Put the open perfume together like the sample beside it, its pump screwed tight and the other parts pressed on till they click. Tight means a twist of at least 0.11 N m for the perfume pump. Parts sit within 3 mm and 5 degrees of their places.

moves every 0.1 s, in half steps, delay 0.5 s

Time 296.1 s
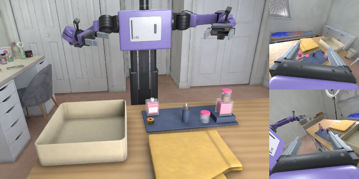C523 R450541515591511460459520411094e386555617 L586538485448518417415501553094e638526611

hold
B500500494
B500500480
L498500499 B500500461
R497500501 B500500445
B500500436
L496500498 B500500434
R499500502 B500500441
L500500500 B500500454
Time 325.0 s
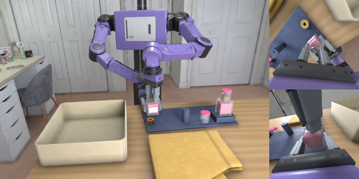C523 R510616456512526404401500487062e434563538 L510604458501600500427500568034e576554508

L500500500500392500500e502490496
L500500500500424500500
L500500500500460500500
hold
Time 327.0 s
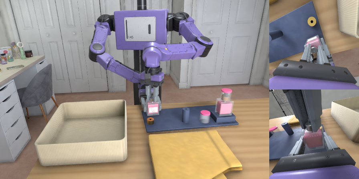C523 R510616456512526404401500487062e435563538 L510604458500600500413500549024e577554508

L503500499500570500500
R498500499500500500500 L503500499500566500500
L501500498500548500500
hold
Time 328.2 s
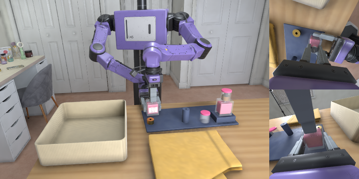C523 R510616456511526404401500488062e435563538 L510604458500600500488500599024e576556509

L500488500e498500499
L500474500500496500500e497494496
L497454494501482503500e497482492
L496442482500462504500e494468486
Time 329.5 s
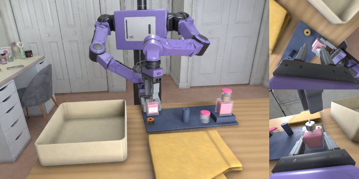C523 R510616456512526404401500488062e435563538 L508596448496600498444500583044e571551506

L499510497497492501500
hold
L500500500
hold
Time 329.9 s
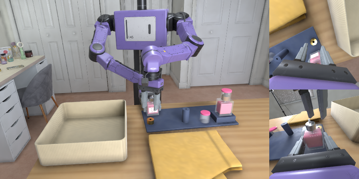C523 R510616456512526404401500488062e435563538 L506606439496600492411500546044e564552506

L500502500
L499514502
L499528502
L501548503500498500500
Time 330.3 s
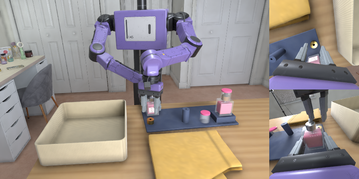C523 R510616456512526404401500488062e435563538 L506608437496599490408501539044e563553506

L502560501
L502560501e488522510
L500548500e486520509
L499528502
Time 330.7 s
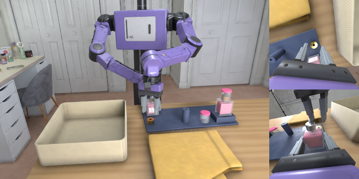C523 R510616456512526404401500488062e435563538 L506609437496599490408500539044e563553506

L500512500
hold
hold
L500500500500500500460
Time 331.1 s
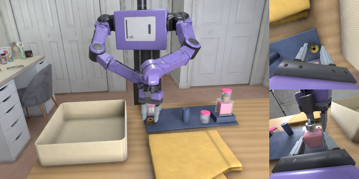C523 R510616456512526404401500488062e435563538 L506619438496599490407500538044e561555507

L500500500500500500460
L500500500500500500461
hold
L500498500
L500490500
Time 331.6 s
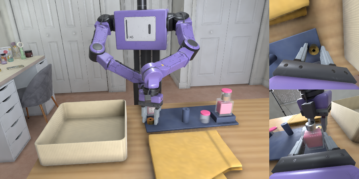C523 R510616456512526404401500488062e435563538 L506622438496599490407500538044e560557508

L502476501
L503448504500506500500
L503424511500512500500
L506402523500522500500e544480494
L513396541502530501500e556484498
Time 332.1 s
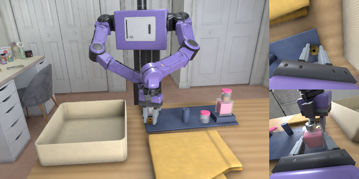C523 R510616456512526404401500488062e435563538 L506622438496599490407500538031e560557508

L519404562502536501500
L527420582503536499500
L530450593501534498500e582496516
L529478590503530499500e575504521
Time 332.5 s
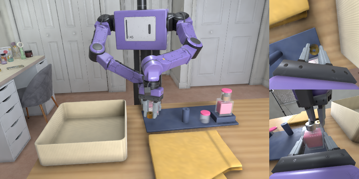C523 R510616456512526404401500488062e435563538 L506612439496599490409500542031e564555507

L522502570503522499500e552512521
L513512543503514499500
L507514522
hold
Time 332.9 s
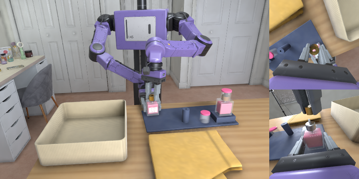C523 R510616456512526404401500488062e435563538 L510596449493599490419500559031e576552507

hold
hold
L498500499
L495500497
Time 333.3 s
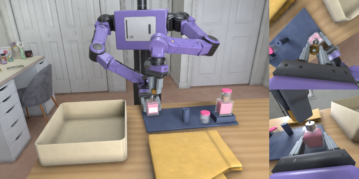C523 R510616456512526404401500488062e435563538 L513596461493599492428500569031e586553511

L492502494
L490502493
L489502492
L489502492
L489502492
L490504493
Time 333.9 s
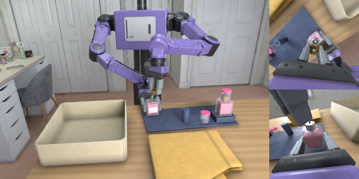C523 R510616456512526404401500488062e435563538 L513596461493599492428500569031e586554511

L490506493
L492508494
L494508495
L497510496
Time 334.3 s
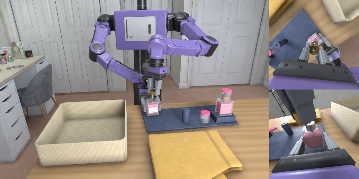C523 R510616456512526404401500488062e435563538 L511597460493599493428500569031e584554510

L498512499
L500514500
L500514500
L500514500
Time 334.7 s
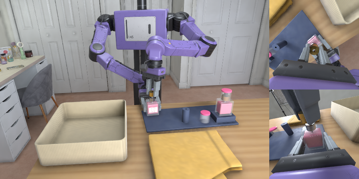C523 R510616456512526404401500488062e435563538 L510598458493599492428500569031e582554510

L500514500e500512504
L499514502e499514506
L500514500
L500514500
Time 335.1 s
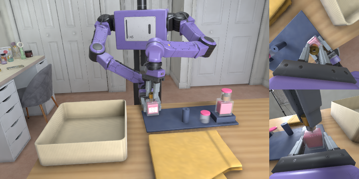C523 R510616456512526404401500488062e435563538 L509600458493599492428500569031e582555510

L502514501
L501514503
L502518501
L502524501503500499500
